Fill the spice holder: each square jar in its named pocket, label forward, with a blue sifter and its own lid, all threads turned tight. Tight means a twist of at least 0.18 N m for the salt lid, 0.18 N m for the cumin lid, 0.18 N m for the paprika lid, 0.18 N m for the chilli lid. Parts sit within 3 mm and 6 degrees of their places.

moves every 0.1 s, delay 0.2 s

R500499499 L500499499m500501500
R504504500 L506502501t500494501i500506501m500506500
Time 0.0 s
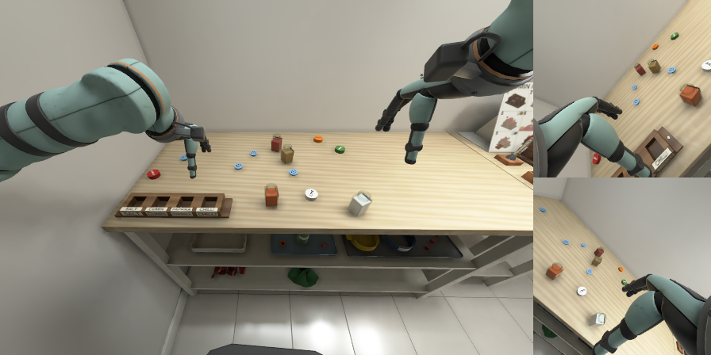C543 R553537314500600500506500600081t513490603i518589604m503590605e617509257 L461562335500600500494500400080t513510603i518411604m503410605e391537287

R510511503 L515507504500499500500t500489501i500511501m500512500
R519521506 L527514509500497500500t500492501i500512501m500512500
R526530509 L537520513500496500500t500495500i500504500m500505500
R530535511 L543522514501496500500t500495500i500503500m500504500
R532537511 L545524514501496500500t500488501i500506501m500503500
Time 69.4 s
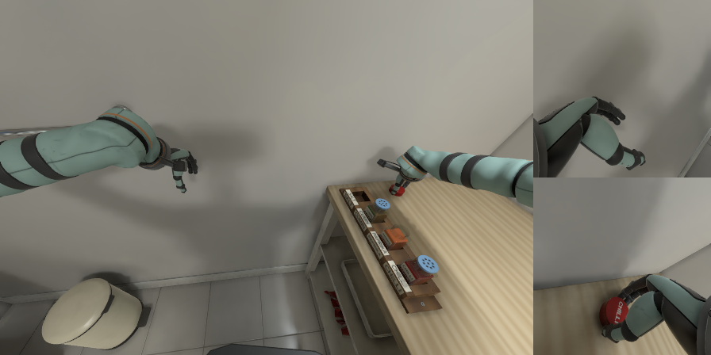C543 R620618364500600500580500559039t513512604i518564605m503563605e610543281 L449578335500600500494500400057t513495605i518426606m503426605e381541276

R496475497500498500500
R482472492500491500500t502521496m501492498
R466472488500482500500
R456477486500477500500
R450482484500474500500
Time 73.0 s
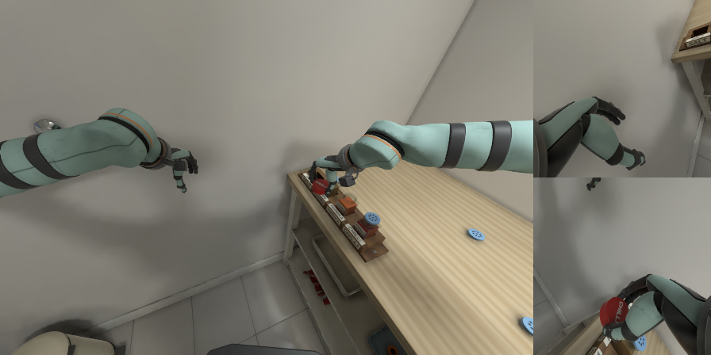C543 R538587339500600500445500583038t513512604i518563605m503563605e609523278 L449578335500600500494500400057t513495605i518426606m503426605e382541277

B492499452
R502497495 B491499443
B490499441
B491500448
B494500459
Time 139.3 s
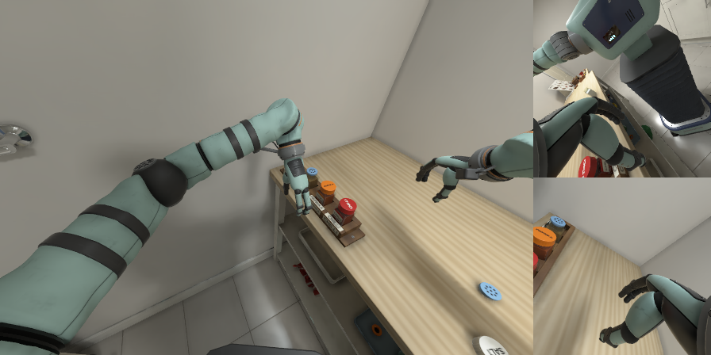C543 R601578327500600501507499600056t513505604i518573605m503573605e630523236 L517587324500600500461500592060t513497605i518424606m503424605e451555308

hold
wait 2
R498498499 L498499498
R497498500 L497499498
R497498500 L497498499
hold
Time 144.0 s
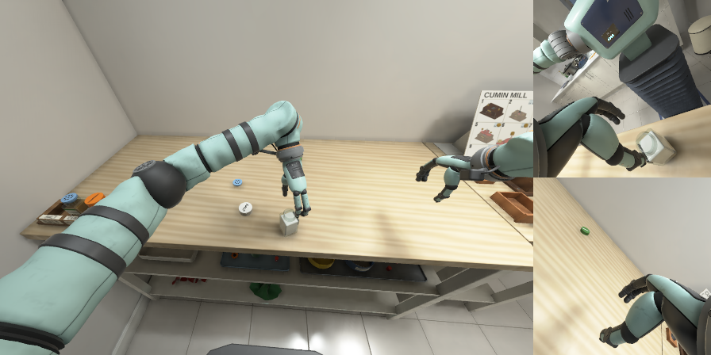C543 R600578327500600500507500600056t513505604i518573605m503573605e629522236 L516590324500600500460500592060t513497605i518424606m503424605e449558308

L499505499
L499501499
hold
hold
hold
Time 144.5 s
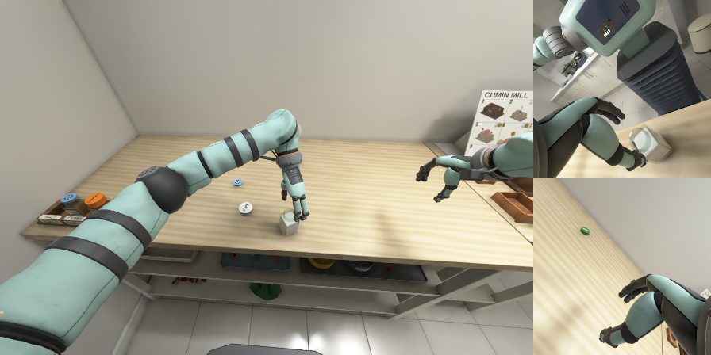C543 R600578327500600500507500600056t513505604i518573605m503573605e630522236 L516593324500600500460500592060t513497605i518424606m503424605e450560307

L499508499
L499518499
L499523499
L499524498t500498500i500502500m500503500
L499520498t500496500i500504500m500505500
L498514499m500505500
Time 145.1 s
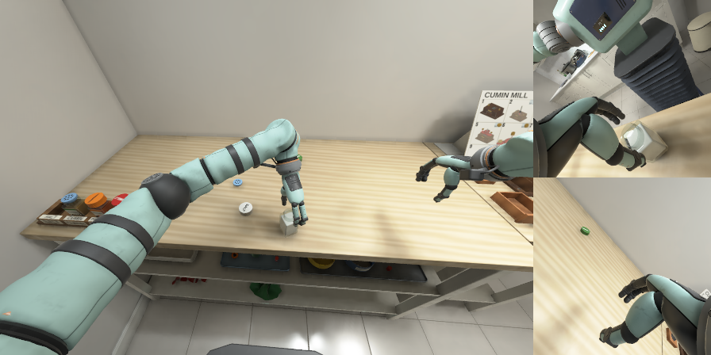C543 R600578327500600500507500600056t513505604i518573605m503573605e630522236 L516602324500600500460500592060t513497605i518424606m503425605e450566306

L498507499t500496500i500504500m500505500
Lt500496500i500504500m500505500
Lt500496500i500504500m500505500
Lt500496500i500505500m500505500
L499498499t500496500i500505500m500505500
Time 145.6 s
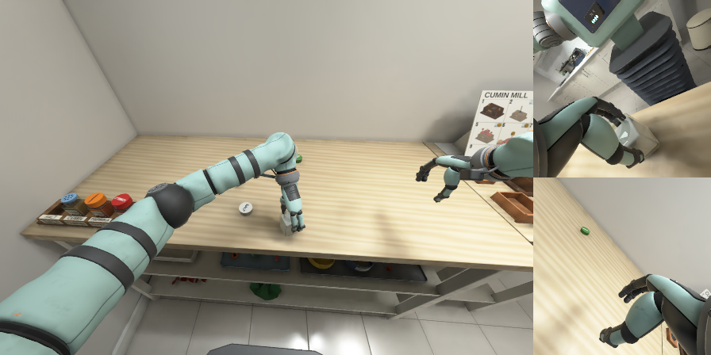C543 R600578327500600500507500600056t513505604i518573605m503573605e630522236 L516608324500600500460500592048t513492605i518430606m503432605e450569305

Lt500496500i500505500m500505500
Lt500501500i500505500m500500499
Lt499500500i500501500m500501500
Lt500487498i500508498m500505498
Lt502473494i500515496m500510497
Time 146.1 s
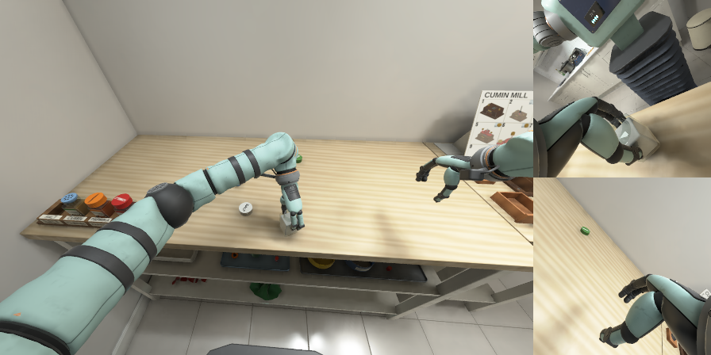C543 R600578327500600500507500600056t513505604i518573605m503573605e630522236 L516608324500600500460500592042t513490605i517436606m503435605e450569305

L499496499t503464489i500521494m500512496
L499486499t503466490
L495475499500498500500t503466490i499522494m500513497
L480471500500488500500
L464474501500478500500t503466489
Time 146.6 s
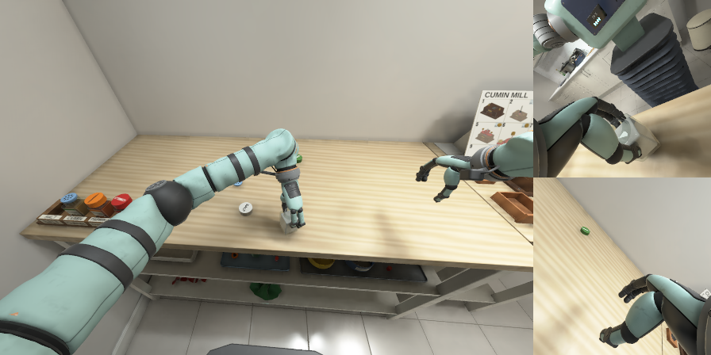C543 R600578327500600500507500600056t513505604i518573605m503573605e629522236 L515603324500600500459500591038t513488604i518437605m503437605e449566306

L454481502500472499500
L451487503500469499500
L450489503499467500500
L451489503499468500500
L452489503499468500500
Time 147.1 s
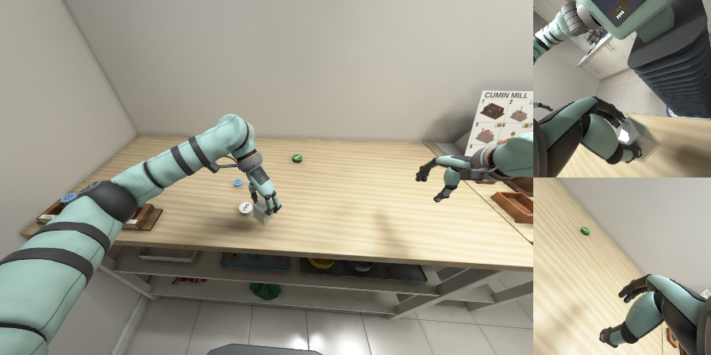C543 R601578327500600500507500600056t513505604i518573605m503573605e630522236 L492593325500600501418499557038t513487604i518437605m503437605e416565302

L451489503499468500500
L450490502499469500500
L451490502499469500500
L452489503500469500500e462487463
L452489503500468500500e467485462
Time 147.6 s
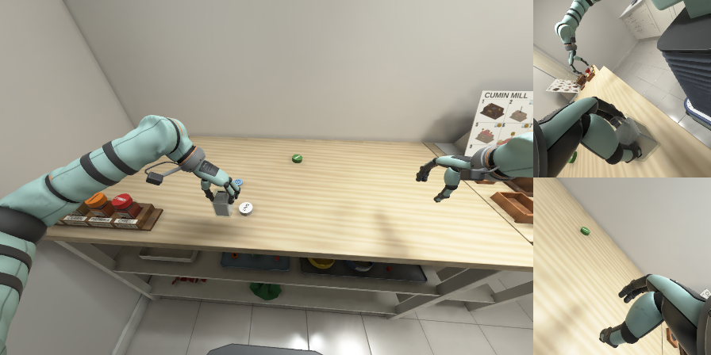C543 R601578327500600500507500600056t513505604i518573605m503573605e630522236 L465588327500600500400500499038t513487604i518437605m503437605e388560284

L452489503500468500500e471479461
L452489503500469500500
L452490503499469500500
L452489503500469500500
L452489503500469500500
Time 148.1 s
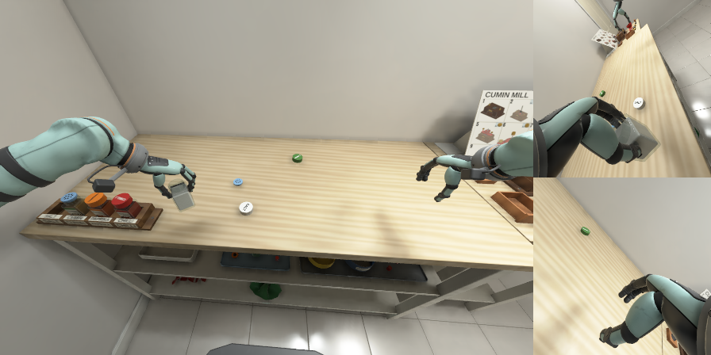C543 R601578327500600500507500600056t513505604i518573605m503573605e630522236 L438582330500600500419500441038t513487604i518437605m503437605e372547261

L452489502500468500500
L452489502500468501500
L452489503500468501500
L452489503500469500500
L452489502500469500500
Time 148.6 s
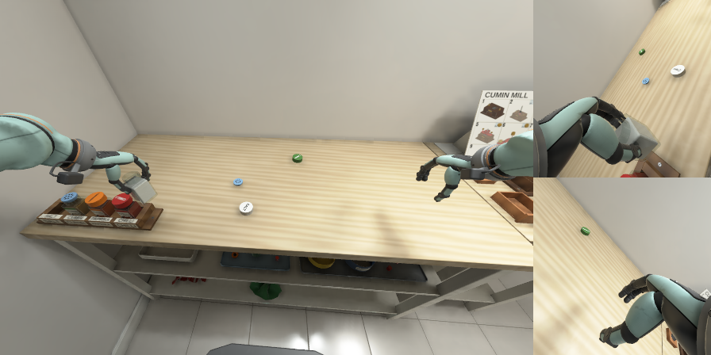C543 R601578327500600500507500600056t513505604i518573605m503573605e630522236 L411577332500600500469501405038t513487604i518437605m503437605e371527244

L451489502500468501500t502466489m501514495
L451489503500468501500
L452489503500468501500
L452489502499468501500
L452490502499468501500
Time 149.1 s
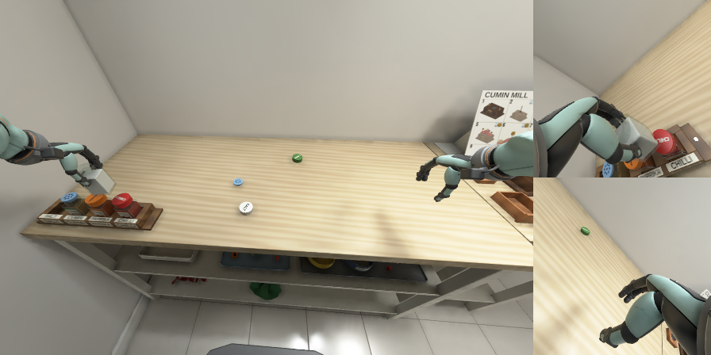C543 R601578327500600500507500600056t513505604i518573605m503573605e630522236 L384571334501600501530501404038t513488605i518437605m503437605e374519239

L451490503500468501500
L451490503500468501500
L451490502500467500500e493535524
L452491502500467501500e498531530
L454492503499468501500
